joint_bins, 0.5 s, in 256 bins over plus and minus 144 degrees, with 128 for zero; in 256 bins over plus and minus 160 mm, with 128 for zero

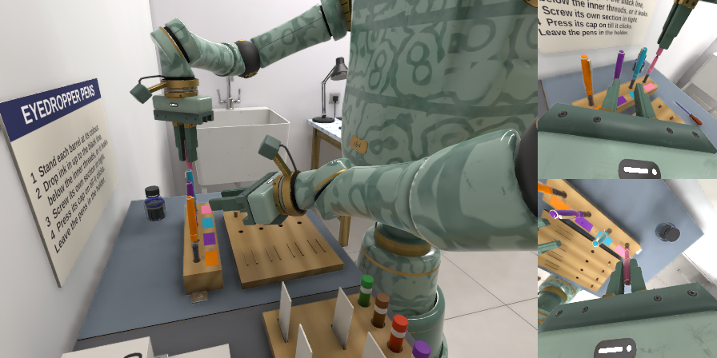R joints 66 26 -70 92 107 -120 49, 471 -117 173, 0 0 -100, 79 -62 0, 11. L joints 57 38 -110 114 -28 -55 -61, 415 22 129, 72 -62 -30, -65 -76 1, 26. Torso joints 449. Base. Camera 451 496 367, -23 -89 -39, -97 25 0

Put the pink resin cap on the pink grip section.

127 128 128 127 126 129 127 0 128 128 128 128 128 128 128 60 128 128 128 128
